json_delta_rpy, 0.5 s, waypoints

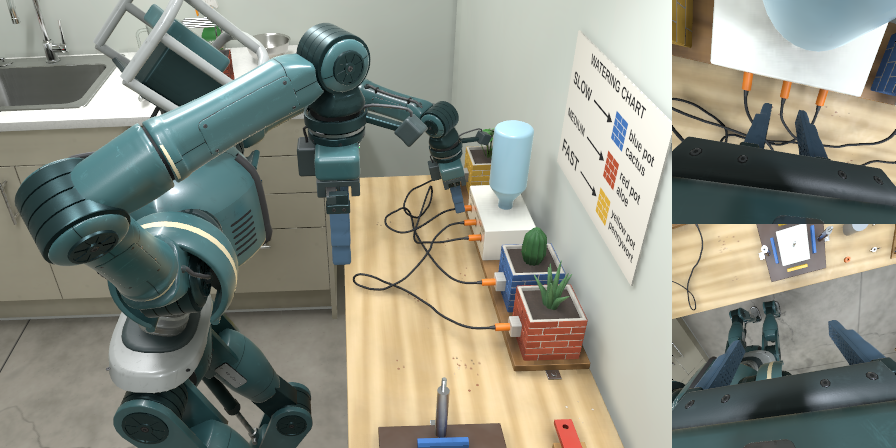R 296 -293 1300, 0 0 -100, 0 -100 0, 110. L 549 282 961, 24 0 -97, -1 -100 0, 32. Base. Camera 308 -950 1744, -2 83 -56, 100 0 -4

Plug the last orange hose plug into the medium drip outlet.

{"right": {"position": {"x": 0.0, "y": 0.1, "z": 0.1}}, "left": {"position": {"x": -43.3, "y": 0.3, "z": 41.1}, "rotation": {"roll": 0.0, "pitch": 0.2, "yaw": 0.0}}}
